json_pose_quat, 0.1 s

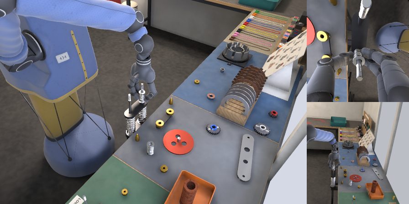R 641 -23 93, -1 -1 -100, -100 3 1, 18, tips 0 -22 176, 15 19 178, -15 18 178. Base. Camera 1088 -664 782, -38 63 -68, 84 54 3
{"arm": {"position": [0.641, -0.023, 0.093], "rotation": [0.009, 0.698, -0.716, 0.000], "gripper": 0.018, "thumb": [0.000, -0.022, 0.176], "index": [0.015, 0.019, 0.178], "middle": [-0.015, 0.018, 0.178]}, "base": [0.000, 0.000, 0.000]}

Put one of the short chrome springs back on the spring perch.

{"arm": {"position": [0.641, -0.024, 0.094], "rotation": [0.009, 0.698, -0.716, 0.001], "gripper": 0.022, "thumb": [0.000, -0.025, 0.176], "index": [0.015, 0.022, 0.178], "middle": [-0.015, 0.020, 0.178]}}
